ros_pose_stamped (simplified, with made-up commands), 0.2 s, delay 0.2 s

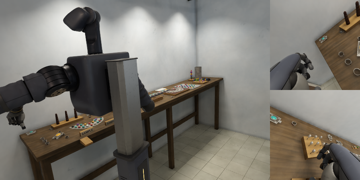R 389 -461 86, -1 -1 -100, 80 -60 0, 30, tips 16 16 107, 16 78 107, 7 43 74, -10 40 66, -21 39 60. L 471 230 152, 0 0 -100, -98 20 0, 29, tips 16 -17 107, 17 -77 108, 6 -44 74, -10 -40 66, -22 -39 59. Base. Camera -605 595 521, 58 -79 -22, -81 -58 -9
right_pose: {position: {x: 0.3891, y: -0.4612, z: 0.0865}, orientation: {x: 0.894, y: 0.448, z: -0.005, w: 0.000}}
right_gripper: {position: 0.0302}
right_thumb: {thumb_x: 0.0156, thumb_y: 0.0157, thumb_z: 0.1069}
right_index: {index_x: 0.0158, index_y: 0.0785, index_z: 0.1074}
right_middle: {middle_x: 0.0065, middle_y: 0.0433, middle_z: 0.0742}
right_ring: {ring_x: -0.0096, ring_y: 0.0405, ring_z: 0.0657}
right_little: {little_x: -0.0215, little_y: 0.0387, little_z: 0.0597}
left_pose: {position: {x: 0.4707, y: 0.2297, z: 0.1517}, orientation: {x: 0.633, y: -0.775, z: 0.000, w: 0.001}}
left_gripper: {position: 0.0285}
left_thumb: {thumb_x: 0.0160, thumb_y: -0.0168, thumb_z: 0.1066}
left_index: {index_x: 0.0166, index_y: -0.0769, index_z: 0.1076}
left_middle: {middle_x: 0.0062, middle_y: -0.0437, middle_z: 0.0740}
left_ring: {ring_x: -0.0100, ring_y: -0.0401, ring_z: 0.0660}
left_little: {little_x: -0.0215, little_y: -0.0394, little_z: 0.0591}
base: {forward: 0.0000, left: 0.0000, turn_left: 0.000}

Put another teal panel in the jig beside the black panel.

right_pose: {position: {x: 0.4807, y: -0.4202, z: 0.0852}, orientation: {x: 0.869, y: 0.495, z: -0.002, w: 0.001}}
right_thumb: {thumb_x: 0.0154, thumb_y: 0.0159, thumb_z: 0.1066}
right_index: {index_x: 0.0156, index_y: 0.0786, index_z: 0.1073}
right_middle: {middle_x: 0.0065, middle_y: 0.0433, middle_z: 0.0743}
right_little: {little_x: -0.0212, little_y: 0.0388, little_z: 0.0591}
left_pose: {position: {x: 0.4705, y: 0.2298, z: 0.1517}, orientation: {x: 0.632, y: -0.775, z: 0.000, w: 0.001}}
left_gripper: {position: 0.0282}
left_thumb: {thumb_x: 0.0157, thumb_y: -0.0168, thumb_z: 0.1066}
left_index: {index_x: 0.0165, index_y: -0.0762, index_z: 0.1076}
left_middle: {middle_x: 0.0062, middle_y: -0.0436, middle_z: 0.0733}
left_ring: {ring_x: -0.0100, ring_y: -0.0401, ring_z: 0.0658}
left_little: {little_x: -0.0209, little_y: -0.0395, little_z: 0.0586}
base: {forward: 0.0000, left: 0.0000, turn_left: -0.001}
